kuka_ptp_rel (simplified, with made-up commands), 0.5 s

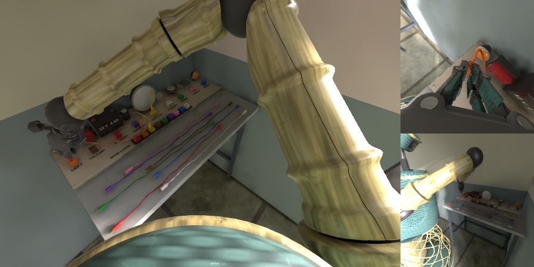R joints 121 -13 71 103 -88 -31 41, 462 480 101, 9 56 -82, 99 -16 0, 11. Torso joints 569. Base. Camera 130 3 566, 68 2 -74, 3 -100 0

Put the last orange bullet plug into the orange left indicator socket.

PTP_REL {A1 -0.67, A2 -1.51, A3 -2.78, A4 0.23, A5 -4.99, A6 2.71, A7 5.20}
GRIP(0.4)
